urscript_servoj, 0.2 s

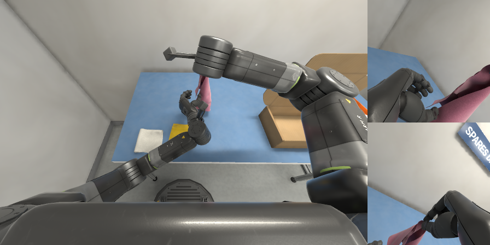R joints 87 26 -73 117 27 -107 81, 521 -81 1101, 42 -9 -90, 88 -18 43, 0, tips 15 41 125, 16 54 126, 6 45 63, -10 43 56, -22 42 51. L joints 28 -1 -60 100 -54 -82 149, 515 -51 961, 88 -43 -19, -44 -90 0, 30, tips 15 -24 124, 21 -69 125, 4 -69 125, -13 -69 122, -28 -72 109. Torso joints 297. Base. Head 0 54. Camera 83 -1 1375, 55 0 -83, 0 -100 0
servoj([1.5112, 0.4596, -1.2761, 2.0396, 0.4631, -1.8670, 1.4194]) # right
rq_move(255) # right
set_thumb([0.015, 0.041, 0.125]) # right
set_index([0.016, 0.054, 0.126]) # right
set_middle([0.006, 0.045, 0.063]) # right
set_ring([-0.010, 0.043, 0.056]) # right
set_little([-0.022, 0.042, 0.051]) # right
servoj([0.4857, -0.0142, -1.0391, 1.7470, -0.9370, -1.4355, 2.5938]) # left
rq_move(175) # left
set_thumb([0.015, -0.024, 0.124]) # left
set_index([0.021, -0.069, 0.125]) # left
set_middle([0.004, -0.069, 0.125]) # left
set_ring([-0.013, -0.069, 0.122]) # left
set_little([-0.028, -0.072, 0.109]) # left
set_torso([0.297])
set_base([0.000, 0.000, 0.0000])
set_head([-0.0003, 0.9482])

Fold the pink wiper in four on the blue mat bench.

set_thumb([0.022, 0.085, 0.099]) # right
set_index([0.026, 0.010, 0.097]) # right
set_middle([0.006, 0.044, 0.063]) # right
set_ring([-0.010, 0.044, 0.055]) # right
servoj([0.4911, -0.0202, -1.0361, 1.7334, -0.9353, -1.4295, 2.5968]) # left
rq_move(190) # left
set_thumb([0.015, -0.029, 0.124]) # left
set_index([0.021, -0.067, 0.125]) # left
set_middle([0.004, -0.068, 0.125]) # left
set_ring([-0.013, -0.063, 0.122]) # left
set_little([-0.028, -0.066, 0.109]) # left
set_base([0.000, 0.000, 0.0002])
set_head([0.0000, 0.9462])
